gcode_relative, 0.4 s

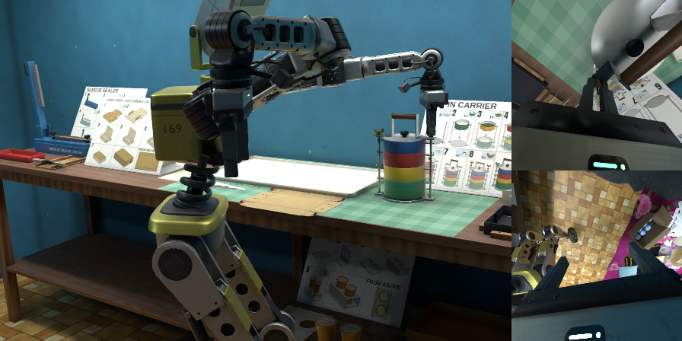R 160 -554 1116, 0 0 -100, 0 -100 0, 110. L 587 342 990, 0 0 -100, -8 100 0, 12. Base. Camera 332 -1577 1349, -13 96 -23, 99 13 -5

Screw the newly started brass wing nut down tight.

T2 G91 G1 X0.0 Y0.0 Z0.0 A0.0 B-0.1 C-1.6 S36.8
